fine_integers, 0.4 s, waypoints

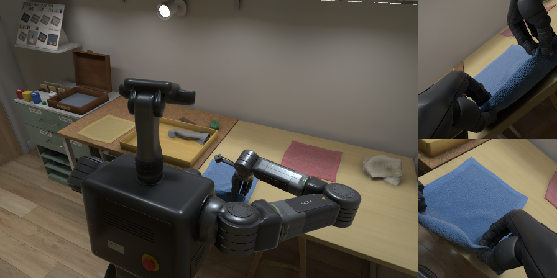R 426 -82 807, -23 14 -96, 96 17 -20, 4, tips 15 34 125, 21 53 125, 4 52 126, -13 47 122, -27 49 110. L 403 64 794, 33 -14 -93, -92 17 -35, 4, tips 15 -35 125, 21 -56 126, 4 -53 126, -13 -48 122, -28 -50 109. Base. Camera -379 -359 1602, 76 36 -54, 43 -90 -1
42631,-8232,80725,-18634,-21907,621,359,1530,3417,12514,2145,5315,12532,435,5238,12572,-1259,4695,12166,-2723,4873,10956,40288,6426,79393,-18579,22618,-4794,439,1507,-3513,12495,2113,-5598,12571,404,-5307,12591,-1251,-4760,12205,-2793,-5010,10936,0,0,0

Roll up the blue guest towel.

42616,-8293,80967,-18639,-21912,639,0,1532,3760,12430,2118,5188,12541,439,5148,12540,-1258,4731,12164,-2711,4872,10956,41022,6477,80365,-20064,24006,-2840,0,1516,-3859,12433,2104,-5459,12529,443,-5153,12477,-1250,-4741,12202,-2783,-5007,10937,1,4,-1
